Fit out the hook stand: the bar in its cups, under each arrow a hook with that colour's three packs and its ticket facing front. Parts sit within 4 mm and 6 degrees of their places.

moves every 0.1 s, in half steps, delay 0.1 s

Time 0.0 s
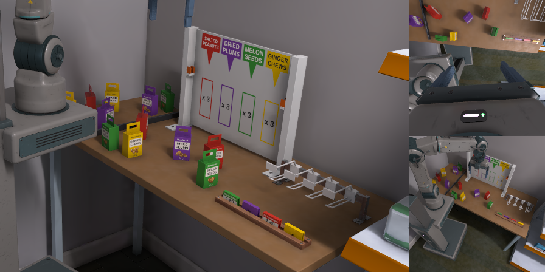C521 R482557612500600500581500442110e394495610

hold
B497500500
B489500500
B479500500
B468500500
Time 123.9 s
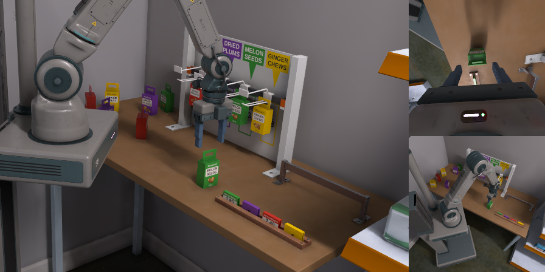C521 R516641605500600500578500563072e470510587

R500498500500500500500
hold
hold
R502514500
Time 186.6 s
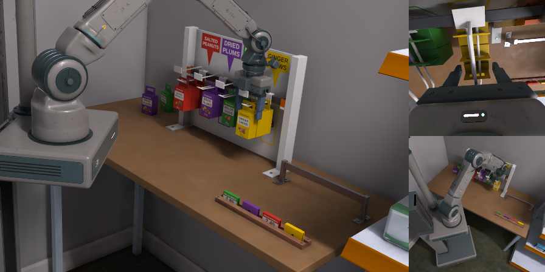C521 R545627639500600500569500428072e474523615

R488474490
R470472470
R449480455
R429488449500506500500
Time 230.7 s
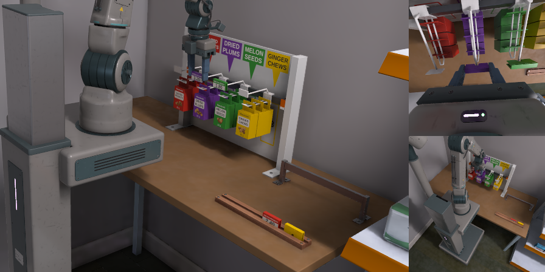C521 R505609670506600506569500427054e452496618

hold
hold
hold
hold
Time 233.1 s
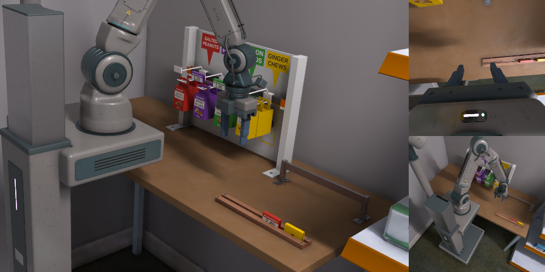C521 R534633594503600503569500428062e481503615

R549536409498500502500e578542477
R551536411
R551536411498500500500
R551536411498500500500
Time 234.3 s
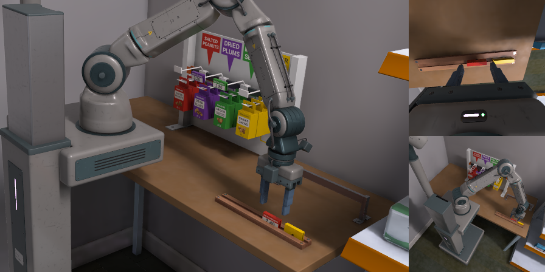C521 R559659550501600501569500428062e519533593

R500500500
hold
hold
hold
R500508500500500502500
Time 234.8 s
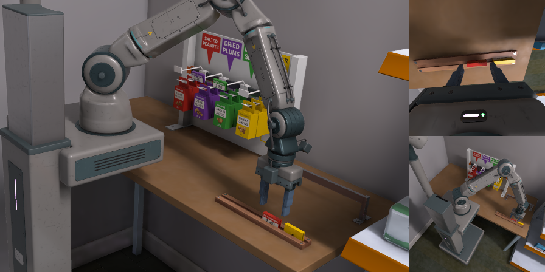C521 R559659550501600501569500428062e520533592

R498520500
R498530500
R498532498498498500500
R498530500
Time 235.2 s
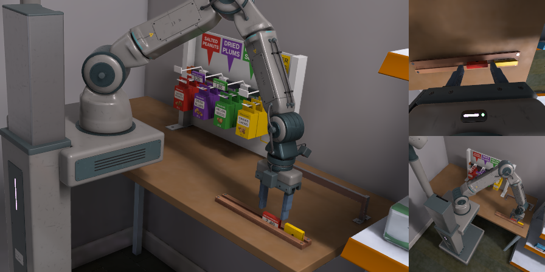C521 R558663550500600501569500428062e522537591

R500524502
R500512500
hold
hold
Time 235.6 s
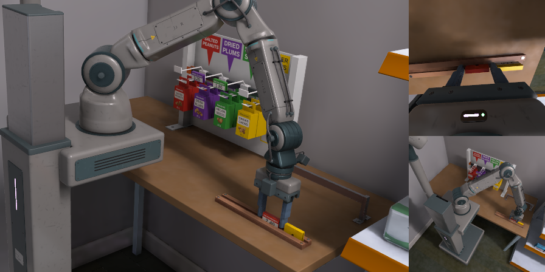C521 R558667550500600500570500428062e523539591

R500500500500500500490
hold
hold
hold
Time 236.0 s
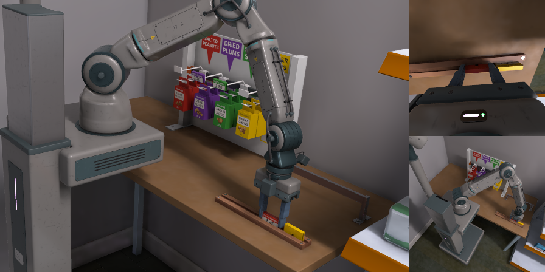C521 R558667550500600500570500428054e523539590

R500486500
R498468502
R494444508
R490430518
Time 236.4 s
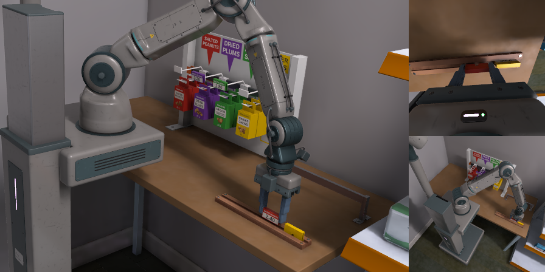C521 R558661551500600500570500429054e520534592

R477434542502500500500
R461446568
R453454581
R449456587500500498500
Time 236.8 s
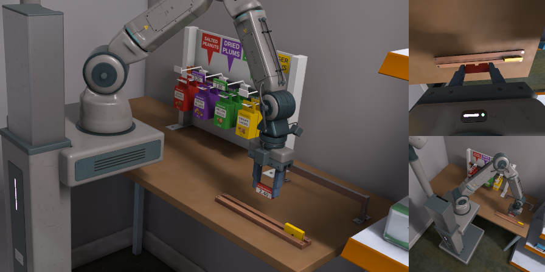C521 R552650561500600501570500429054e513525598

R449458587e437448553
R449458587502500500500e435452551
R451460587502500500500e431454545
R449460587
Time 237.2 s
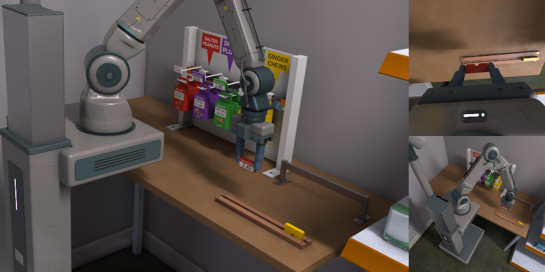C521 R541641580502600501570500428054e499513609

R449458587502500500500
R449458587
R451460587502500500500
R451460587502500498500
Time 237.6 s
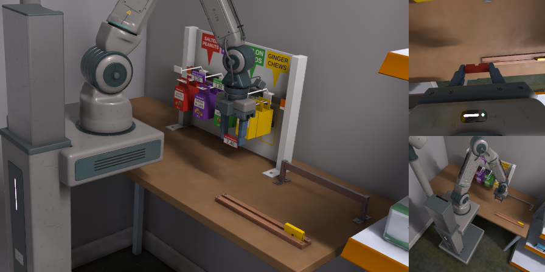C521 R530632598502600502570500428054e482504616

R449458587
R449458587502500500500
R449460589
R451460589502500500500
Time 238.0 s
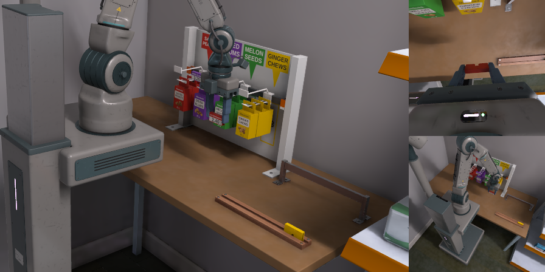C521 R519623617503600503570500428054e463497614

R449458587
R449458587504502500500
R449460587
R449460587502500500500
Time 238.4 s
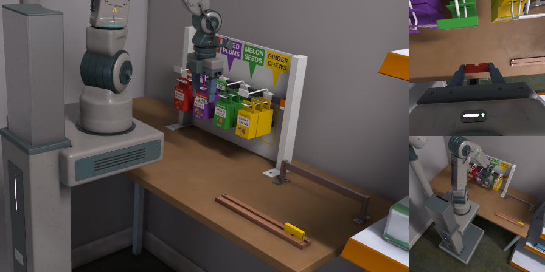C521 R508614636504600504570500428054e451494605

R449458589502500498500
R451458589
R451460587
R451462589
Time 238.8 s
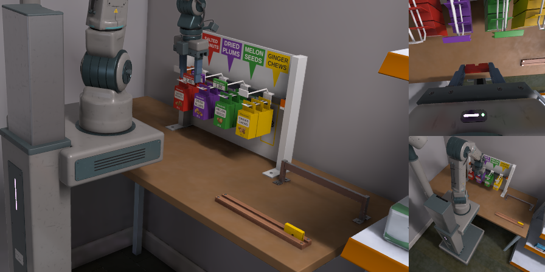C521 R498605655506600504569499428054e448494600

R455468593502500500500
R463478596
R475492598
R485504592
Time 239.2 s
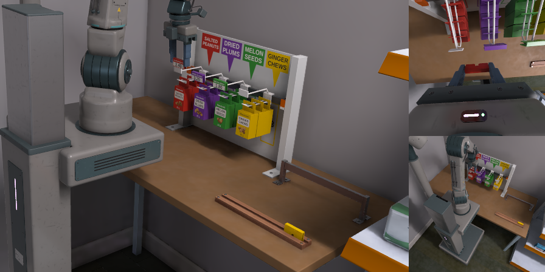C521 R488599677506600505569499428054e447494610

R493508570
R499506542
R500502518
hold
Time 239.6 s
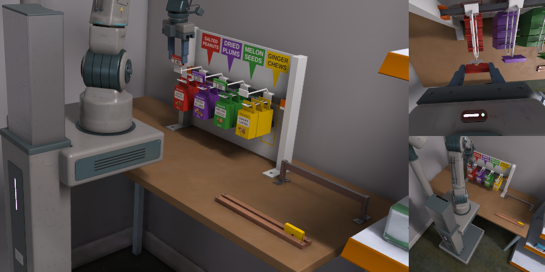C521 R487600688506600505569499428054e448496619

R500500500
hold
hold
R502506498502502498500
R504514498
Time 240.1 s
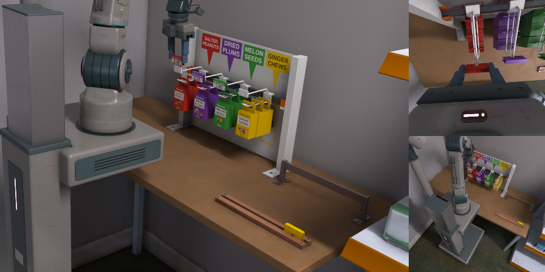C521 R487601688506600506569500428054e448496619

R502516500
R502518502
R502520502
R502522500
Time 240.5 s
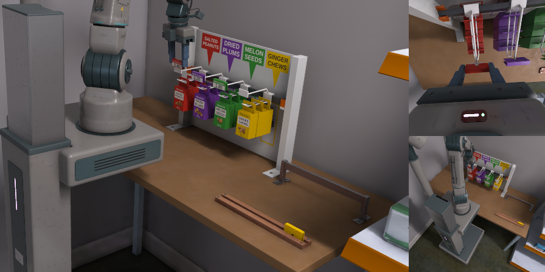C521 R488604688507600506569500427054e448496621

R502522502
R502520502
R502512500
R502504500
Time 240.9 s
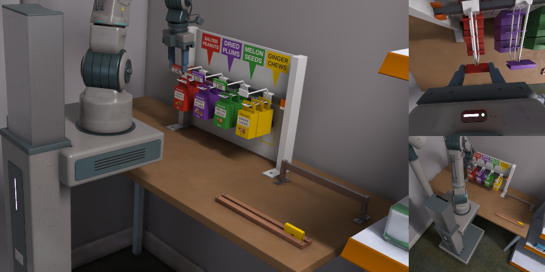C521 R488608688506600506569500428054e449497624

hold
hold
hold
hold
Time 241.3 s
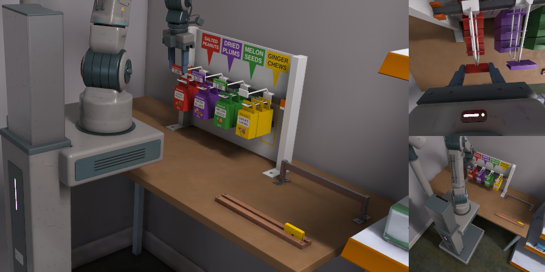C521 R488608688506600506569500428054e449497624

hold
hold
R502502500500500500511
hold
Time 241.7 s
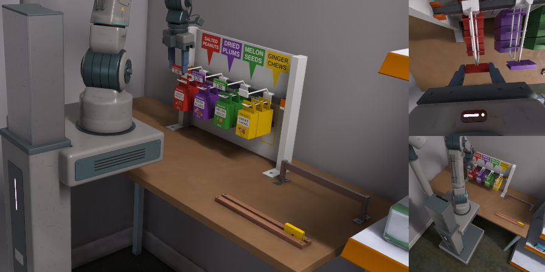C521 R488609688506600506569500428059e449497624

hold
hold
R498498500
hold
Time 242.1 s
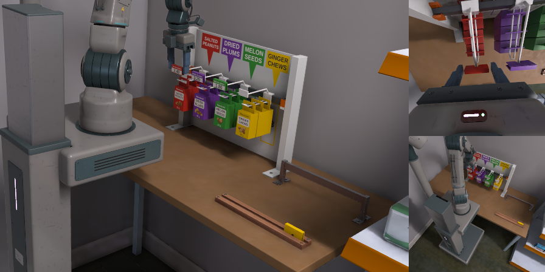C521 R488609688506600506569500428065e449497625

hold
hold
hold
R498500498
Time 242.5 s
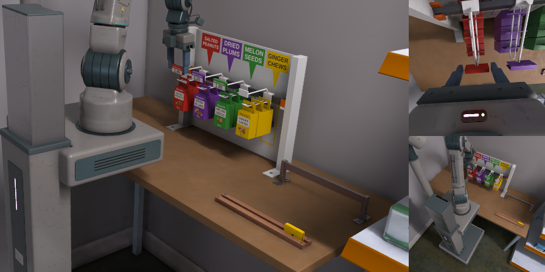C521 R488609688506600506569500428065e449497624

R490494490
R480486480500500500497
R468486460500502500500
R461492446500506500500
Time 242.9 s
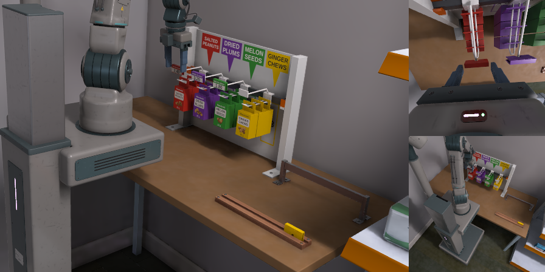C521 R485607685507600506569500427065e448497621

R481502440500516500500
R511512440500526502500
R537522432500538502500
R551526421502548502500
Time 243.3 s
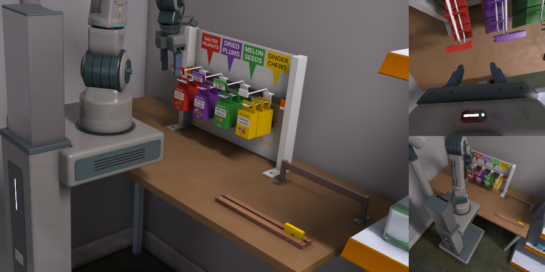C521 R485609671507600505554500416062e447494609

R557526411502552502500
R559528409500554502500
R559528409500554502500
R559528409500554502500
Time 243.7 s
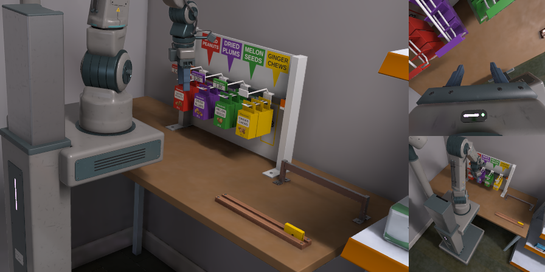C521 R496614654507600504522502402062e448494606

R559528407502554502500
R559530407500554500500
R559530407500554500500
R559528409500554502500e535510542
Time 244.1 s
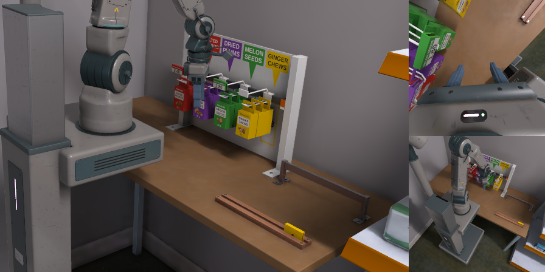C521 R508620634507600502482503402062e452495608

R559528409500554502500e545514547
R559528409500554500500e559518543
R559530407500556500500
R559530407500554502500
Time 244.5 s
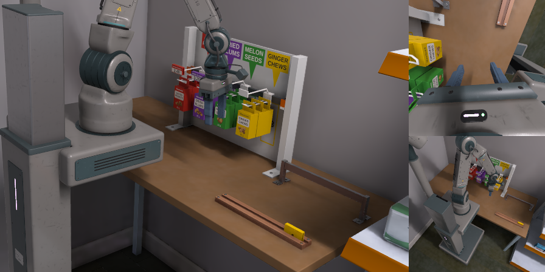C521 R521627614506600501444504417062e462497616

R559530407500554502500
R557528407500554500500
R557528409502554500500
R557530409502554502500
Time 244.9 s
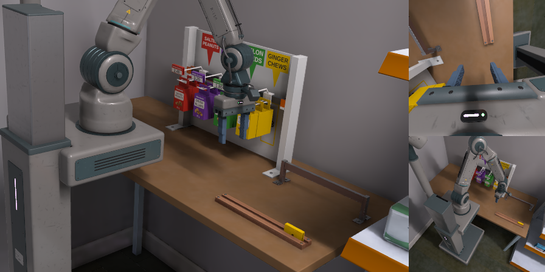C521 R535634592504600500413504451062e485506619

R559530409500554502500
R559528409500554500500
R557528409500554500500
R557530409502554500500
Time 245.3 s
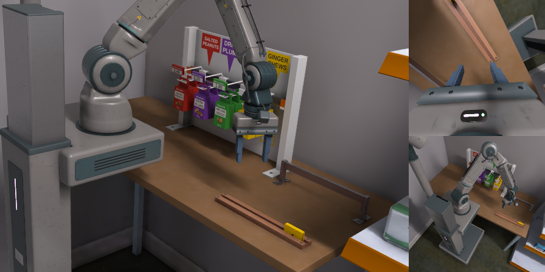C521 R546639575503600500401503484062e499515617

R559530409502554502500e576570473
R559528409502554502500e572574471
R559528409500554500500
R557530411500554500500
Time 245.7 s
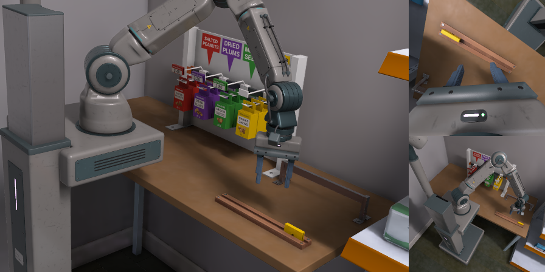C521 R558646555500600501403500525062e516530611

R551532417500552500500
R545534429500548500500
R529536454500542500500
R516540476500536498500
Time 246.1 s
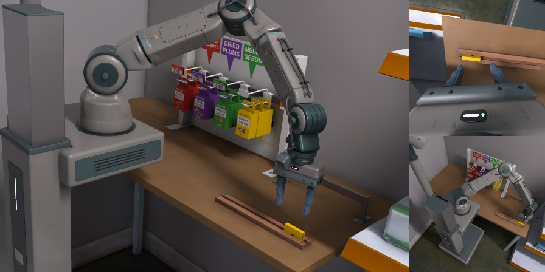C521 R569654538499600501421499561062e529548600

R506532492500526498500
R502522500500516500500
R500510502500508500500
hold
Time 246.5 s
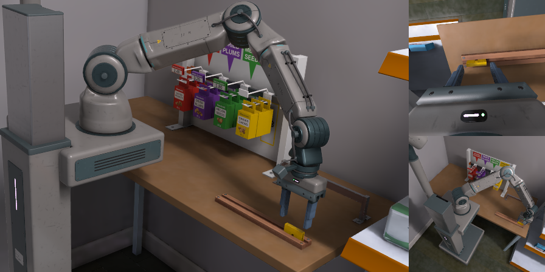C521 R570659537499600501430499572062e530552599

hold
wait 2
R500508500
R502518500
R502528500
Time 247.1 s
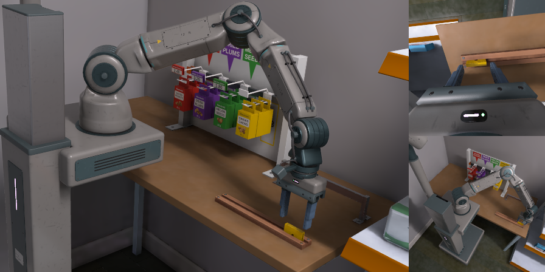C521 R570660537500600501431499572062e531554598

R500532500498500500500
R500528498
R500522500
R500512500
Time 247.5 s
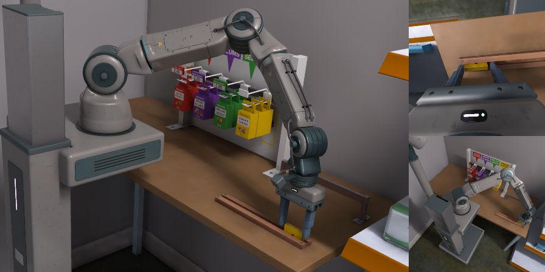C521 R570666537500600501431499572062e532557598

R500504500
hold
R500500500500500500490
hold
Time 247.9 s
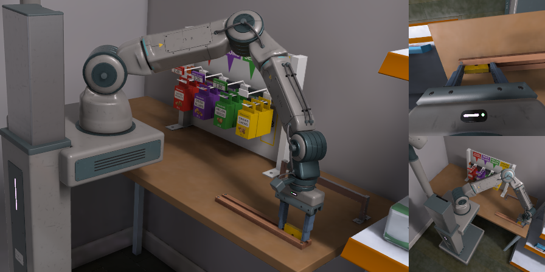C521 R570668537500600501431499572057e532558597

hold
hold
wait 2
R500486500
R500468500
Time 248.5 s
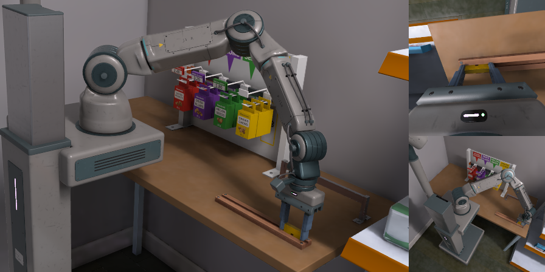C521 R570667537500600501431499572054e532557598

R498446504500496498500e488468514
R496434508500492500500
R494442516500484500500
R490460524500474500500
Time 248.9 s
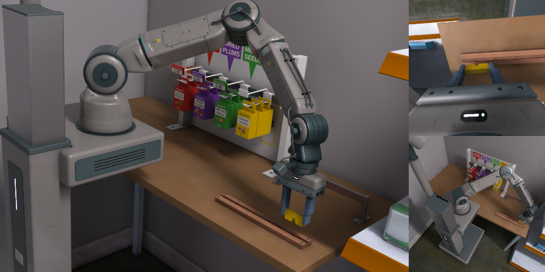C521 R570656538500600500427500569054e530551600

R484468534500462500500
R483464546498450498500
R479460554498442498500
R477458560498436500500
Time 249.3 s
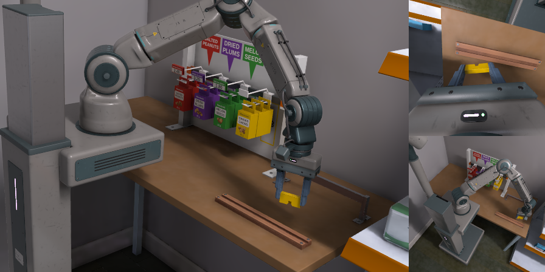C521 R566647548502600500407502538054e522538606

R477456560498434500500
R477454562498434498500
R477454562498434498500
R477456562498434500500
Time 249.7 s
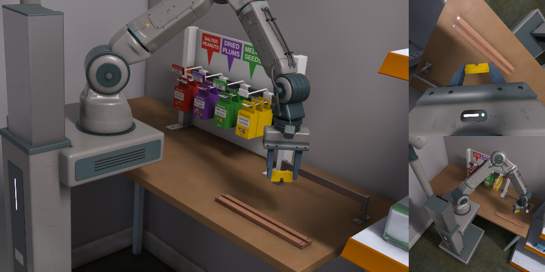C521 R561638559504600499400504495054e514527610

R477456562500434500500e442450517
R475456562500434500500e440450513
R475456562498434498500e438452509
R477456562498434498500
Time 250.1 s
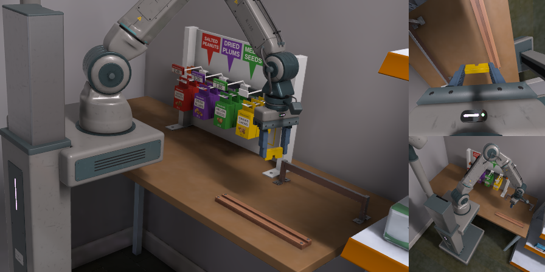C521 R556629573505600500415504448054e501515614

R477456562498434500500
R477454562500434500500
R477454562500434498500
R477456562498434498500
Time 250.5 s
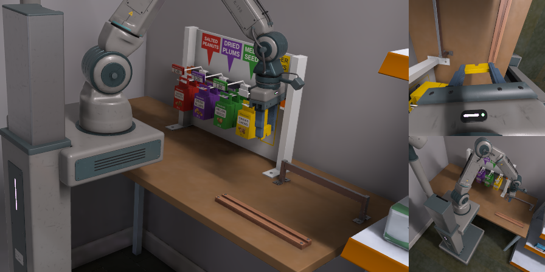C521 R550618588507600502455505411054e483504613

R475456564498434498500
R477456564498434498500
R477456562498434498500
R477456562498434500500
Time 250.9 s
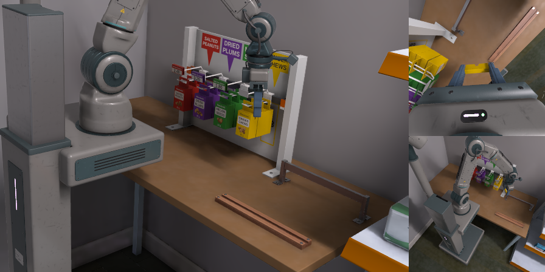C521 R545608601508600503504503400054e470498610

R477456562500434500500
R477458562500436498500
R481468562498444498500
R485480568498452498500
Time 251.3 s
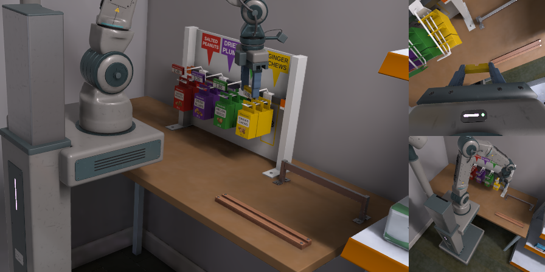C521 R541600613507600505544501410054e463496607

R491494578498462500500
R493506584500470500500
R497510568500478500500
R499508544500486500500
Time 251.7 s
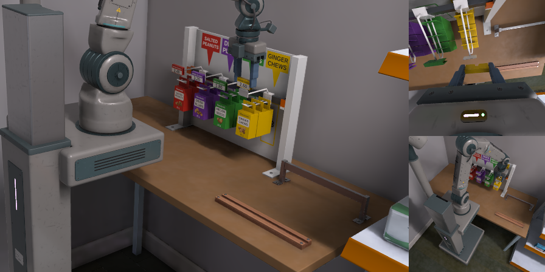C521 R539600630506600505567500425054e461496609

R500504520
hold
hold
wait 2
R500506500
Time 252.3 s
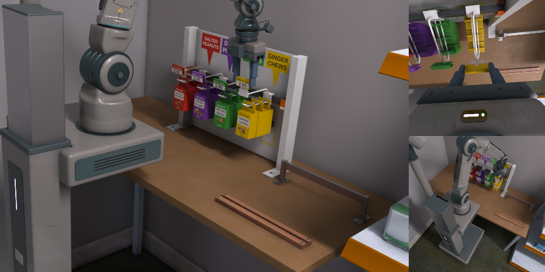C521 R539600633506600506569500428054e463497611

R502512500500502500500
R502516500
R502516500
R502520500
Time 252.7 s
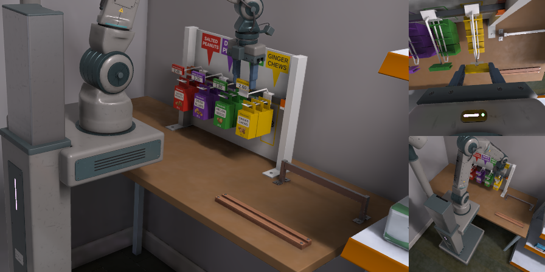C521 R539603633506600506569500427054e464497612

R502522502
R502522502
R500520500
R500512500
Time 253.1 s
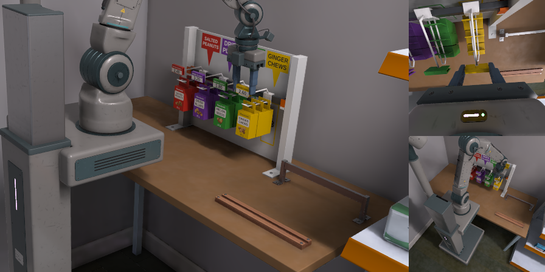C521 R540608634506600506569500428054e467498614

hold
hold
hold
hold
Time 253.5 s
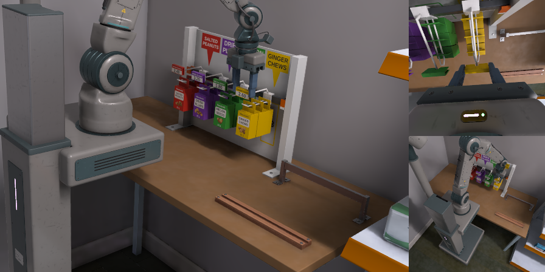C521 R540609634506600506569500428054e467498614

R500500500500500500511
hold
hold
hold
